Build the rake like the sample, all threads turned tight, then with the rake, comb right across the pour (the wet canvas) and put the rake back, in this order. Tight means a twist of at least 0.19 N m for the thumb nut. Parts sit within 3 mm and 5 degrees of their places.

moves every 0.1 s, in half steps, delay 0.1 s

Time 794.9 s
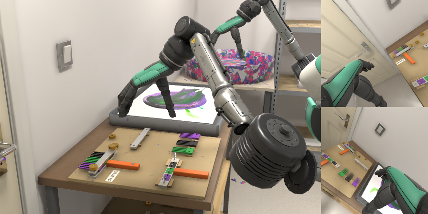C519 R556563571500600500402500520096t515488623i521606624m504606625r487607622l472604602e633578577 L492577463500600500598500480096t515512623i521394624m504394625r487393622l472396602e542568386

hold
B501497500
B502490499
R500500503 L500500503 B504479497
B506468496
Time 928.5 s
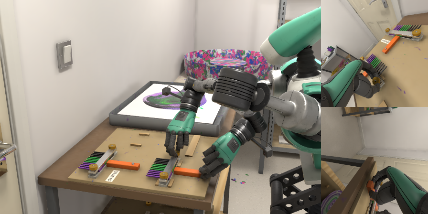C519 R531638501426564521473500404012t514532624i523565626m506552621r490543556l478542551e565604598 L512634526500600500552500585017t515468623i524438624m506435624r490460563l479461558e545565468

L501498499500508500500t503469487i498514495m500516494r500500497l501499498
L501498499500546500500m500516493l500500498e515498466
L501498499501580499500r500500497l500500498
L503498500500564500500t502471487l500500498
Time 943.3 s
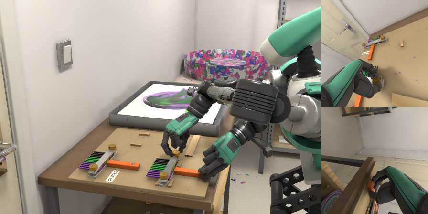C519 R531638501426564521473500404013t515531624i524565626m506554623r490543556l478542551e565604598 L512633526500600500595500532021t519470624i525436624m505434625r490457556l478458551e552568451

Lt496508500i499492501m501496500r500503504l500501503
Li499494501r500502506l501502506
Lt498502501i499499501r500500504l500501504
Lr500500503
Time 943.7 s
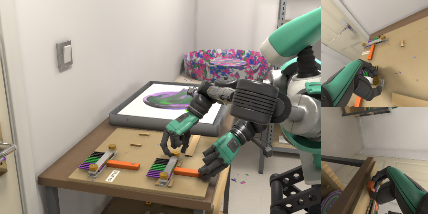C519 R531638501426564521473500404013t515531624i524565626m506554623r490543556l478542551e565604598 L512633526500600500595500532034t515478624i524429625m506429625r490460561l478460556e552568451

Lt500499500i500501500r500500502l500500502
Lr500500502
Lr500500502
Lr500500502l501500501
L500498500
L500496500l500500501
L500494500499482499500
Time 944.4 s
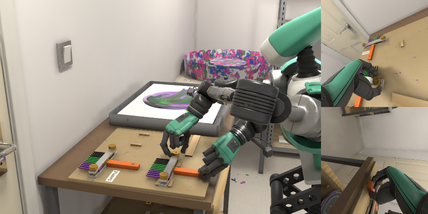C519 R531638501426564521473500404013t515531624i524565626m506554623r490543556l478542551e565604598 L512633526500600500595500532033t515477624i524430625m506429625r490460565l479461559e552568451

L499494499500450500500
L499496501500424500500e469480566
L499500501500416500500
L499500501500416500500e473490567
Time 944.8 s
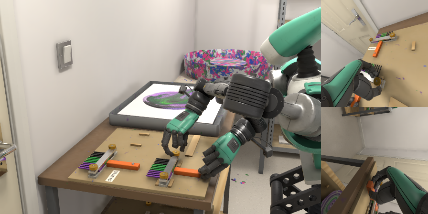C519 R531638501426564521472500404013t515531624i524565626m506554623r490543556l478542551e565604598 L512632526500600500580500560033t515477624i524430625m506429625r490460566l478461559e549565459

L499500501500416500500e480486566
L499502501500434500500e489484552
L500504500500466500500
L501506499
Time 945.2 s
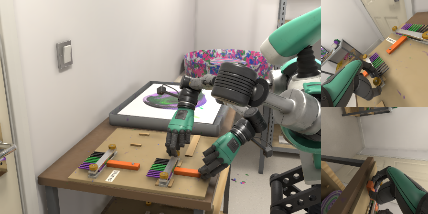C519 R531638501426564521473500404013t515531624i524565626m506554623r490543556l478542551e565604598 L512633526500600501535499594033t515477624i524430625m506429625r490460566l478461559e544563472

hold
hold
hold
Lt500495500i500505500m500506500
Lt500490500m500510500
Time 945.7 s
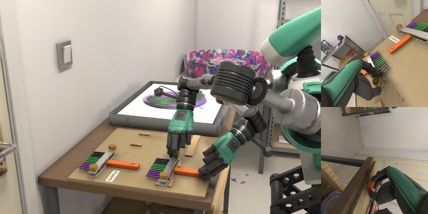C519 R531638501426564521473500404013t515531624i524565626m506554623r490543556l478542551e565604598 L512633526500600501531499595033t515477624i524430625m506429625r490460566l478461559e544563472

Li500505500m500505500
Lt500496500i500505500m500505500
Lt500500499i500501500m500502499
Lt501488496i499506498m500508497r500500499l501500499
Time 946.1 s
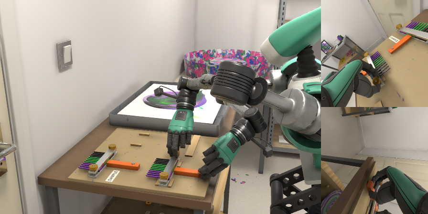C519 R531638501426564521473500404013t515531624i524565626m506554623r490543556l478542551e565604598 L512633526500600501532499595020t515471625i524435626m506435626r490460566l478461559e544563472

Lt502475491i498511496m499513494r500500497l501500497
Rt503513497 L500500500500506500500t503467486i498515494m499517492
L500498500500534500500m499517492r500500497e510492482
L501498499500560500500t501475490i499511496m500514494r500500497l501499498
L501498499500548500500l501499498
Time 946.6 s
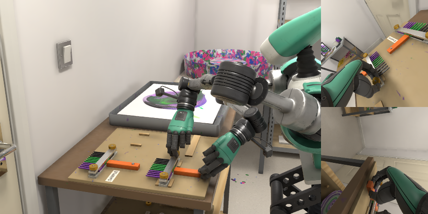C519 R531638501426564521473500404013t515531625i524565626m506554623r490543556l478542551e565604598 L512634526500600501540499591016t518468624i523437625m506437625r490460563l479460556e545562471

Rt503511497i498488497 L500498500500522500500t497473489i498513496m500514494r500500497l500500498
Rt503510497m500501500 Lt495471488i497514495m499514494l500500498
Rt503509497i499489497 Lt495472488m499513494r500499497l500500498
Rt503508498m500502501 Lt494474490i498513496m500512495l500499498
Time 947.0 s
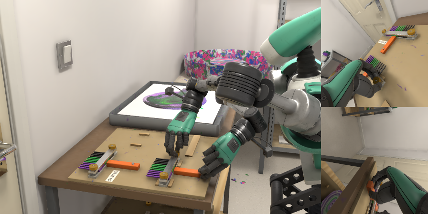C519 R531638501426564521472500404014t515531625i523565627m506555623r490543556l478542551e565604598 L512633526500600500559499580016t521468624i524437625m506438625r490460560l479460554e547562467

Rt503509498 L500498500500512500500t494475490r500499498l500499498
Rt503513496i498488496m500499499 L500498500500522500500t493476491i498512496r500499498
Rt503514496m500498499 L500498500500516500500t493477491m500511495l500499499
Lt497479492i498511496m500510495r499499499
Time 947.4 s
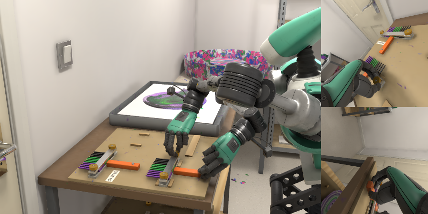C519 R531638501426564521472500404014t515531625i524564626m506556624r490543556l478542551e565604598 L512633526501600500565499576016t517468624i524436625m506438625r490459557l478459551e547562465

Rt503516495i498487496 Lt497480493m500509496r499499499
Rm500499499
L500498500500504500500
L499498501500512500500i498511497r500499500
L499498501500518500500t497479492
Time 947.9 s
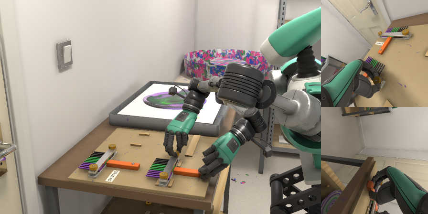C519 R531638501426564521472500404013t515531624i524565626m506553622r490543556l478542551e565604598 L512633526501600500567500574016t516469624i524436625m506439625r490457556l478458551e547562464

Rt504517495i498486496 L500498500501514501500
Rm500499500
Lt497478492i498513496
hold
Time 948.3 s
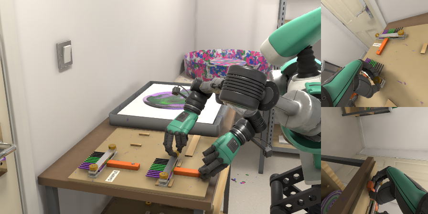C519 R531638501426564521472500404012t515531624i523565626m506553622r490543556l478542551e565604598 L512633526500600500573500568016t516468624i524436625m506439625r490457556l478458551e548563462

Rt504515496m500501501 L499500501500502500500
Ri499487496 L499498501500510500500
Rt504514496 L500498503500518500500t496479492i497512496e507496490
Rt503513496i499488496m500501500 L499498501500516500500
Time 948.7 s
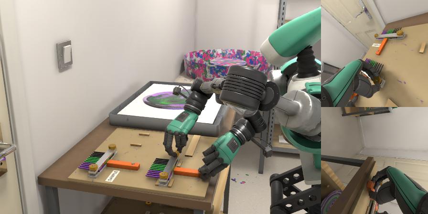C519 R531638501426564521472500404013t515531625i524565626m506553623r490543556l478542551e565604598 L512633526500600500576500565016t516468624i525436625m506439625r490457556l478458551e548563462

Rt503512497m500502501 L499498501
Rt503511497i498489497
Rt503512497m500501500
Lt497475490i498515495m500510495
Lt498470487i497518494m500513494
L499498501500504500500t498469486i497518493
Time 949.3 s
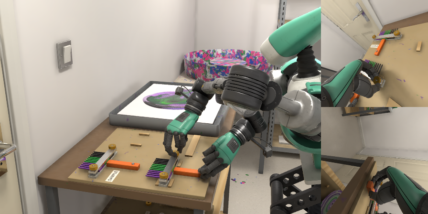C519 R531638501426564521472500404014t515531625i523565626m506555623r490543556l478542551e565604598 L512633526500600500579500562015t516468624i524436625m505439625r490457556l478458551e549562460

Rt503513496i499488496 L499498501500512500500
Rt503514496m500499500 L499498501500518500500
L499498501500514500500
Rt504516496
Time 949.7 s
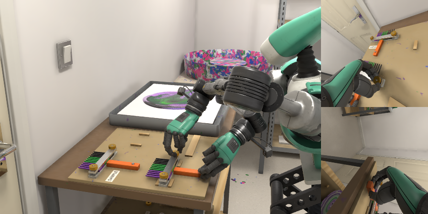C519 R531638501426564521472500404014t515531625i524564626m506554623r490543556l478542551e565604598 L512633526500600500583500555015t517468624i524436625m505440625r490457556l478458551e550563459

Ri498487497
Rt504515496 Lt495470486
Rt503514496i498488496 L497498503501504501500
Rt503512496i498489496m500501500 L497498503501510501500
Rt503510498i499490497m500502501 L500498503500516500500
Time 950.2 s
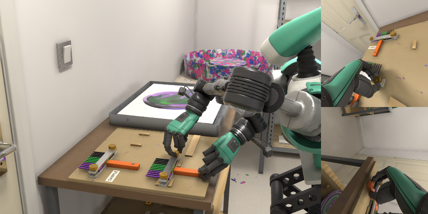C519 R531638501426564521472500404013t515531625i524564627m506554623r490543556l478542551e565604598 L512633526500600500584500554015t517468624i524436625m505440625r490457556l478458551e550563458

Rt503509498
Rt504513497i499489497m499500500
Rm500499500
Lt494470487i497519493
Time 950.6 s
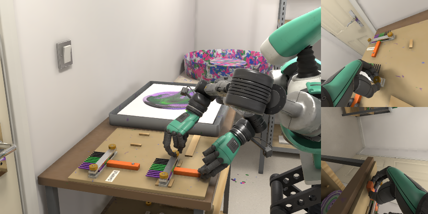C519 R531638501426564521472500404014t515530625i524564626m506555623r490543556l478542551e565604598 L512633526500600499587500549015t518467624i524435625m505440625r490457556l478458551e551563457

Rt503512497m501500500 Lt497478491i498515495m500510495
Rt503511497i498490497m500501500 Lt498492498i499505499m500503499
Rt503510497 Lt500501500i500499500m500499500
Ri499491497m500501500 Li500499500m501498500
Rt503511497i499490497 Lt499502500i500498500m501498500
Rt503514496i499489497m500499500 Lt499502500i500498500m500498500
Rt504517495i498488496m500498499 Lt499506500i500495500m500493500r500501501l500501501
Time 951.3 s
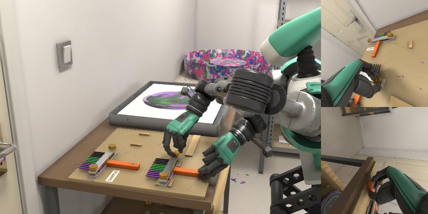C519 R531638501426564521472500404015t515530625i524564626m506555623r490543556l478542551e565604598 L512633526500600500587500549021t518470624i524433626m505437626r490457556l478458551e551563457

Rt504518495i498487496 Lt498507500m501492499r500500503l500500503
Rm500498499 L500500500t498505500i500498500m501492499r500501504l500501504
Rt504516495 Lm501497500r500503505l501502506
Lr500502506
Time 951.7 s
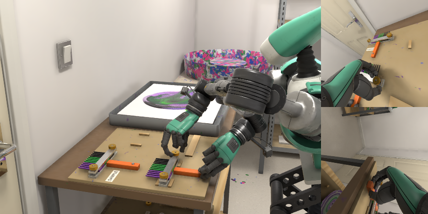C519 R531638501426564521472500404013t515531624i524565626m506553622r490543556l478542551e565604598 L512633526500600500588500548033t516477624i524429626m506428625r490458559l478459554e551563457

Rt503515495m500501500 Lm500502501l500500502
Rt503514496i498487496m500501501 Lt499500500m500501500r500499503l500500502
Lr500500502
hold
hold
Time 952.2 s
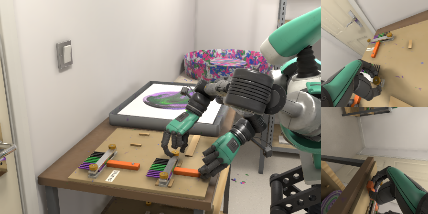C519 R531638501426564521473500404013t515531624i523565626m506554623r490543556l478542551e565604598 L512633526500600500588500548033t515477624i524429626m506429625r490460566l478460559e551563457

L500494500
L499488499
Rt504513497i499488497m500501500 L497482491500496500500
L495478477500486500500
L485484450500464500500e512494486
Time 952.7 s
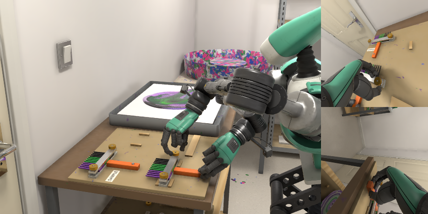C519 R531638501426564521473500404013t515531624i524565626m506554623r490543556l478542551e565604598 L512631525500600500587500549033t515477624i524429626m506429625r490460566l478460559e551563456

L479494426501442501500
Rt503511497i498489497 L475500413500432500500
Rt503510498i498490497m500501501 L474500409500430500500
Rt503509498m500502501 L474500409500430500500e506512483
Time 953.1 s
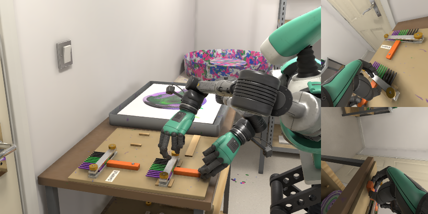C519 R531638501426564521473500404014t515531625i524565627m506555623r490543556l478542551e565604598 L508629512500600501564500577033t515477624i524429626m506429625r490460566l478460559e553564452

L475502410499432499500e505510487
Rt503509498i499491498r500499501l501500501 L479506423497442500500e502512490
L484514443497456500500e500512492
L492510469499476501500
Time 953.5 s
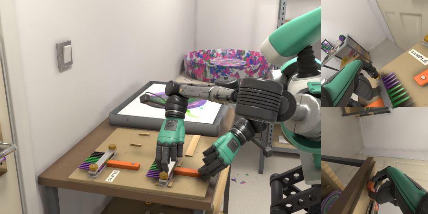C519 R531638501426564521473500404015t515530625i523564626m506555624r490543556l478542551e565604598 L502630494500600501522499598033t515477624i524429626m506429625r490460566l478460559e554567449

Rt503508498l500499501 L497504489
Ri499492498r500500501
hold
Rt502507498r500500501l501500501
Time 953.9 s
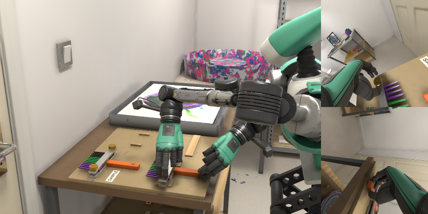C519 R531638501426564521473500404015t515530625i523564627m506556624r490542557l478541552e565604598 L501631490500600500511500599033t515477624i524429626m506429625r490460566l478460559e554568448

Rt502508498 L501500499
L503504497
Rt503511497i499491497 L503508497
Rm500499500r500500499l500500499 L501512499
Rt503512497r500501498 L500512500
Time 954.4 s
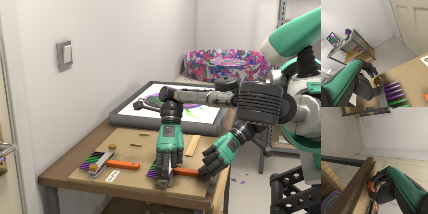C519 R531638501426564521473500404015t515530625i523564627m506556624r490542558l479541553e565604598 L501632489500600500511500599033t515477624i524429626m506429625r490460566l478460559e554568448

Rt503513497i499490497 L500512500
Rt503514496i499489497m500499499l500501499
Lt500501501
Rt503513497
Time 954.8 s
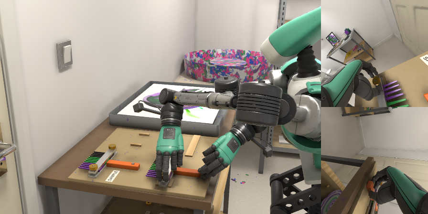C519 R531638501426564521473500404014t515531625i524565626m506554623r490543556l478542551e565604598 L501634489499600500511500599032t515476624i524429626m506429625r490460566l478460559e554569448

Rt503512497
Lt500499500i500504500m500502500
Rm500501501 L501500499t500496500i500506500m500505500
Rt503511497 L501496499i500506500
Ri498489497 L499494499t500496500i500506500m500505500
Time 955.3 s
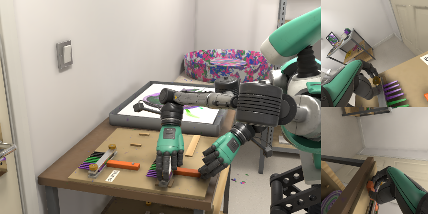C519 R531638501426564521472500404014t515531625i524565626m506555623r490543556l478542551e565604598 L502633489500600500511500599027t515474624i524433626m506432625r490460566l478460559e554569448

Ri498490497m500501500 Lt500496500m500505500
Rt503510497i499490497 L500498500t500496500
L500500500500508500500t500498500i499503499m501500500
Rt503511497 L501500499501548499500t501493498i499506498m500502499r500500499l501500499
